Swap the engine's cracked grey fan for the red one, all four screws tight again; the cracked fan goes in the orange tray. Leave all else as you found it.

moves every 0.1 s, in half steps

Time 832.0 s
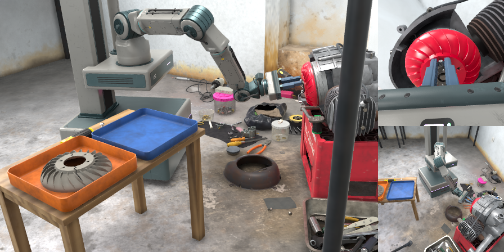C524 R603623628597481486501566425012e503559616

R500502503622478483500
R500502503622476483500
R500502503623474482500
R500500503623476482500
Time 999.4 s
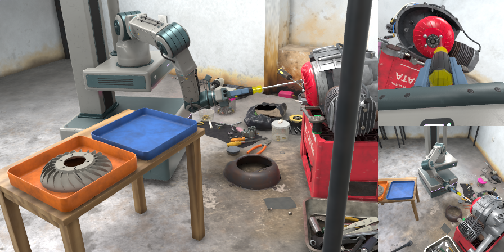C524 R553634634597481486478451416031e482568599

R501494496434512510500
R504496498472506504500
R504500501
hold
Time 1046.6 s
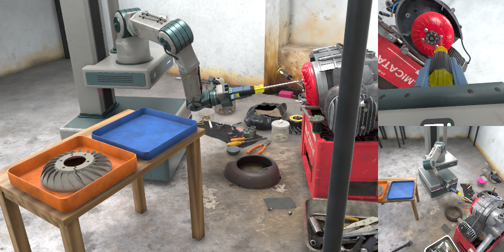C524 R555633634597482486477422441031e484567600

R503500502543492493500
R502502504585484488500e454530474
R504502505609480483500
R502500504612480483500
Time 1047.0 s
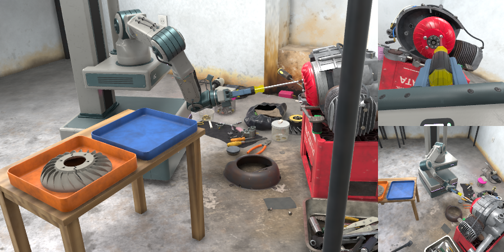C524 R555634634597482486479459411031e477572596

R502498504612480483500
R502498504612478483500e436542478
R502496504612480483500
R502496504612480483500
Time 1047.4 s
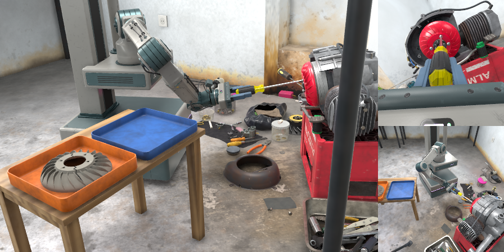C524 R555634635597483486495545411031e465580592

R500496503610480482500
R502496501610478482500
R500494500610478482500
R502494501612480483500
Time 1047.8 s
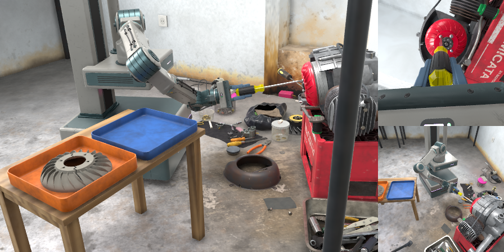C524 R555633636597482486512594468031e455587590

R500492500612480483500
R500494500610480482500e445544503
R500494497610480482500
R500494497605482483500
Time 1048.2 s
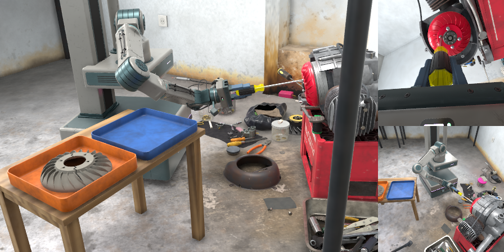C524 R555632635598483486521591536031e444595591

R500496497568488487500
R501498498528496494500
hold
hold
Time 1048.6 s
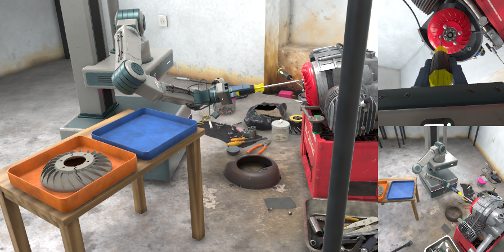C524 R555632635598483486522575563031e441598592

R493500499
R487500500491502498500
R487502500451510505500
R496502499407518512500
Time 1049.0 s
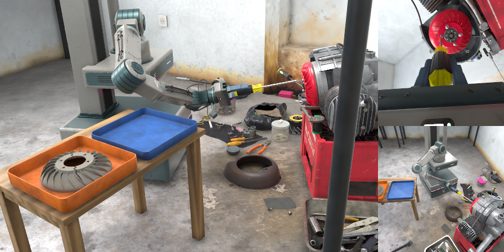C524 R553632635597482486523587544031e441597591

R500502497382522518500
R501502496377524518500
R502502497375524517500
R502502497375524517500
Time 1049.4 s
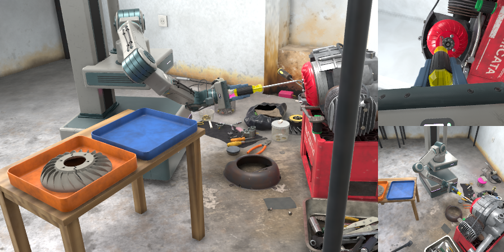C524 R553633635597482486512591460031e451588590

R502502497375524517500e552460502
R502502497375524517500
R502502497377524518500
R501500498377524518500
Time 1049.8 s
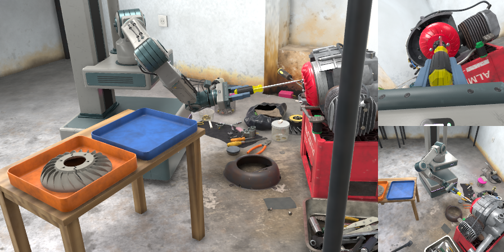C524 R553633634597482486492529405031e462580591

R501500498375524517500
R500500500375524517500
R500500500377524516500
R500500500384522516500
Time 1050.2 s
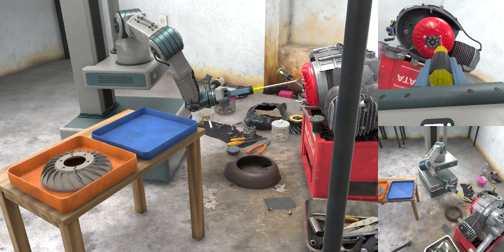C524 R553633634597482486478445419031e476571596

R504500498415516512500
R506498499452510506500
R504500501483504502500
R503500502
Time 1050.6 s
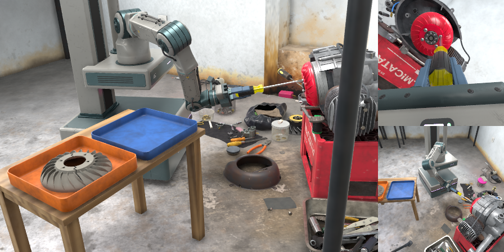C524 R554633634597482486477422441031e483568599

R502502504
R504502505500500500500
hold
R502502504
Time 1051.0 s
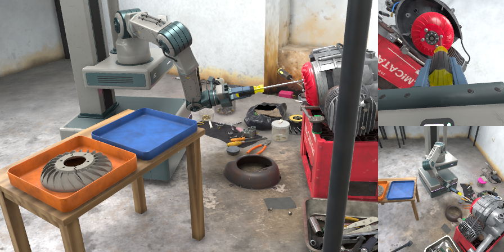C524 R554634634597482485476422441031e483568600

R499502504
R501502506
R503498500
R506496495499496502500
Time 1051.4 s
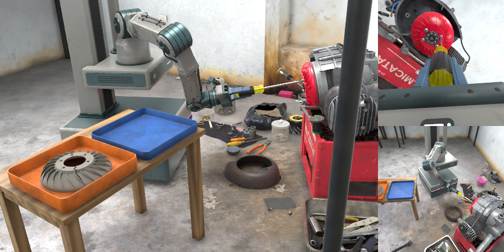C524 R555634634597481485476423441031e483569600

R505494494
hold
hold
hold
